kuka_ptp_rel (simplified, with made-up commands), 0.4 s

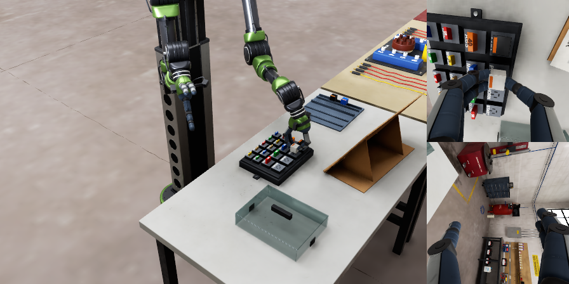R joints 31 -1 141 0 -100 -1, 504 -469 1258, 85 -49 -17, 15 -8 99, 126, tips 0 -75 146, 12 74 147, -12 74 147. L joints -27 21 72 -21 -63 -142, 589 -8 915, -8 -1 -100, 99 11 -8, 22, tips 0 18 144, 12 -20 146, -12 -21 146. Torso joints 763. Base. Camera 1425 -1189 1966, -61 54 -58, 68 73 -4

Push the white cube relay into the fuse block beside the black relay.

R: PTP_REL {A1 -0.04, A2 0.04, A3 -0.06, A4 -0.03, A5 0.01, A6 0.02}
L: PTP_REL {A1 0.04, A2 0.23, A3 -1.41, A4 -0.19, A5 1.10, A6 0.43}
L: GRIP(7.1)
